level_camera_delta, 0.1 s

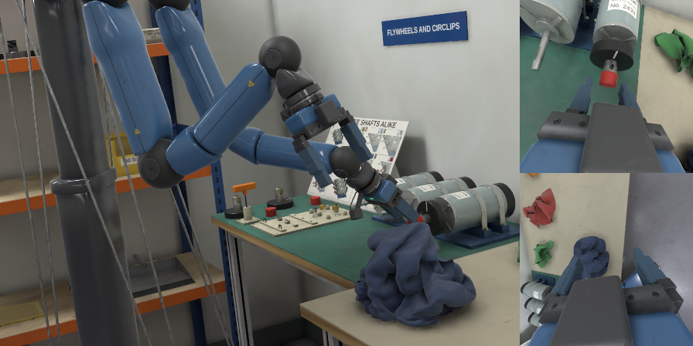R 123 233 1238, 41 90 -16, -76 24 -60, 94. L 310 461 1723, 64 72 28, 45 -5 -89, 50. Camera 562, -2 18 98, 99 11 0

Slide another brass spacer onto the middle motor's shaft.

R499500500 L481480530482486491500
